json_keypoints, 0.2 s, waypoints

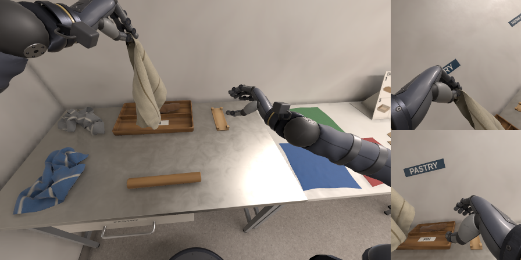R 542 -171 1176, 51 72 -47, 84 -29 45, 60, tips 15 9 124, 21 84 125, 4 84 126, -12 85 122, -28 86 109. L 592 113 1370, 65 -35 -67, -59 32 -74, 0, tips 13 -41 124, 22 -50 126, 4 -51 126, -12 -47 121, -28 -49 109. Base. Head -6 46. Camera 131 -8 1479, 69 -7 -72, -10 -100 0
{"right": {"points": [481.2, -257.7, 1232.7, 508.1, -159.5, 1157.7, 575.6, -183.1, 1193.8], "thumb": [15.2, 9.1, 123.9], "index": [21.1, 84.3, 125.3], "middle": [4.0, 84.1, 125.5], "ring": [-12.3, 84.9, 121.7], "little": [-28.0, 86.5, 109.3]}, "left": {"points": [513.8, 154.5, 1450.2, 586.5, 115.8, 1362.4, 598.3, 109.4, 1377.2], "thumb": [12.8, -41.2, 124.4], "index": [22.2, -49.7, 125.5], "middle": [3.5, -50.7, 125.9], "ring": [-12.5, -46.7, 121.2], "little": [-28.1, -48.7, 109.4]}, "base": [0.0, 0.0, 0.000], "head": [-0.099, 0.801]}

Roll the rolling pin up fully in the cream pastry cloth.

{"right": {"points": [476.2, -258.8, 1202.4, 501.3, -152.7, 1138.2, 570.4, -181.6, 1168.0], "thumb": [14.9, 8.1, 124.6], "index": [20.7, 85.0, 125.5], "middle": [4.0, 84.5, 125.0], "ring": [-12.6, 85.1, 121.8], "little": [-27.9, 86.6, 109.3]}, "left": {"points": [513.0, 150.8, 1455.7, 586.6, 110.8, 1369.1, 598.3, 104.3, 1384.6], "thumb": [18.5, -71.5, 109.3], "index": [18.9, -32.5, 117.7], "middle": [4.8, -40.1, 120.5], "little": [-28.0, -48.6, 109.4]}, "head": [-0.100, 0.803]}
